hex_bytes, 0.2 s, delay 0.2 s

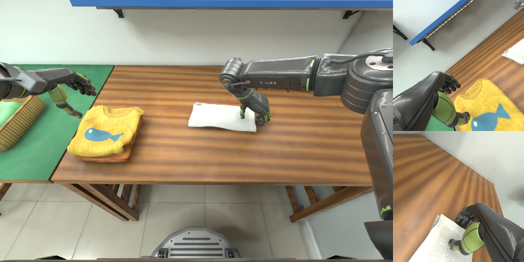R 209 469 443, 0 100 9, 99 1 -13, 43, tips 15 18 125, 21 76 125, 4 76 125, -13 77 122, -27 79 109. L -309 315 350, 10 98 16, -17 18 -97, 61, tips 15 -9 124, 21 -85 126, 4 -85 125, -12 -84 122, -28 -87 109. Base. Head 0 52. Camera 487, 0 78 62, 100 0 0

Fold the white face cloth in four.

8017E07F4800800800B697F380F7F48007D88008007CA8008007C98008007D48008008008008008008005DC800800800800800800800800800800800800800800800800800800800800
